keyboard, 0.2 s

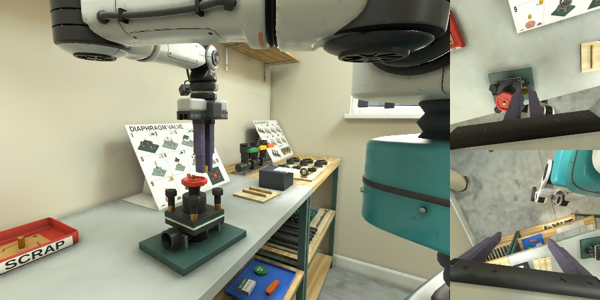R 437 -37 716, 0 100 0, -86 0 -51, 128. L -52 125 605, 0 100 1, 64 -1 76, 15. Base. Camera 1113, 0 13 99, 100 0 0

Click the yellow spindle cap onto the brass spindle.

L> a9 r22 s33 x8
